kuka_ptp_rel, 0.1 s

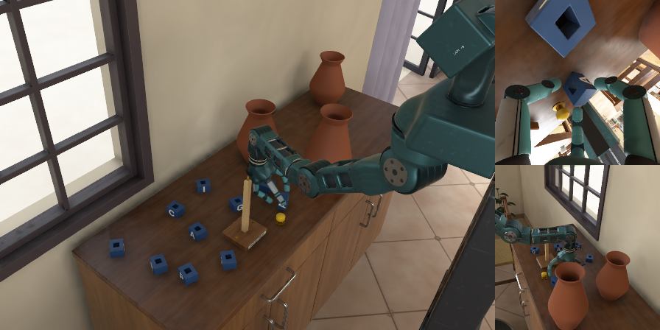R joints 22 43 50 3 -90 137, 492 -223 43, -54 -20 -81, -76 -29 58, 60, tips 0 -38 152, 34 19 152, -33 19 152. Torso joints 762. Base. Camera -46 841 1094, 42 -67 -61, -82 -56 5

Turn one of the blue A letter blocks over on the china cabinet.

PTP_REL {A1 0.01, A2 0.10, A3 -0.86, A4 0.00, A5 0.76, A6 -0.05}
GRIP(44.1)
SET_thumb({thumb_x 0.0, thumb_y 4.7, thumb_z 0.0})
SET_index({index_x -4.1, index_y -2.6, index_z 0.0})
SET_middle({middle_x 4.2, middle_y -2.6, middle_z 0.0})
